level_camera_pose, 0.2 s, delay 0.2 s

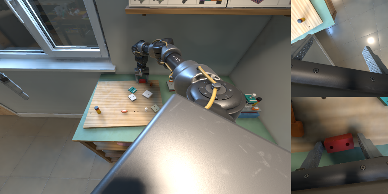R -29 627 701, 0 100 0, -99 0 -16, 76. L -404 250 166, 0 100 0, -62 0 -79, 110. Base. Head -52 50. Camera 661, 0 77 64, 100 0 0
R493657425500600500401500484076 L399562291500600500438500421110 B500500500 E500500

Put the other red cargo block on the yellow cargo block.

R493657425500600500401500484049 L399563292
